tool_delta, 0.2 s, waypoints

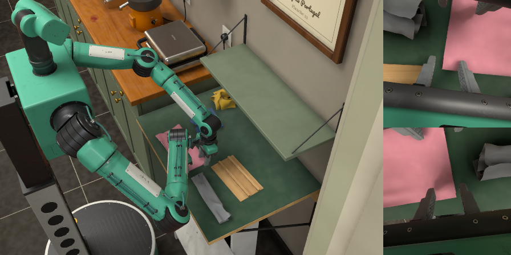R -110 1475 1170, 3 100 8, 44 6 -90, 42. L -23 1473 1209, -16 99 -3, -45 -5 89, 40. Base. Camera 1504, -4 72 69, 100 5 0

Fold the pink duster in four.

R499501507500497500500 L500500507500500500500
